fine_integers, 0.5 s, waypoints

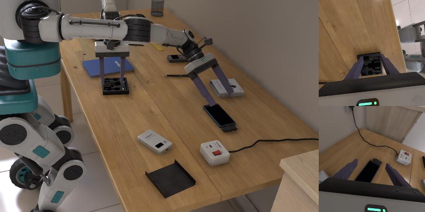R 666 -411 98, 34 -69 -64, -91 -42 -3, 108. L 324 -131 64, 0 0 -100, -98 20 0, 65. Base. Camera -45 -1381 817, 35 75 -55, 92 -38 7
66554,-41110,9772,20969,-13628,10113,10841,32382,-13107,6356,19814,-24370,66,6542,0,0,0

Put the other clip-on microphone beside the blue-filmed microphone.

66782,-41634,6466,20300,-13546,10118,10841,32400,-13069,5152,19818,-24367,74,5993,-6,0,-3
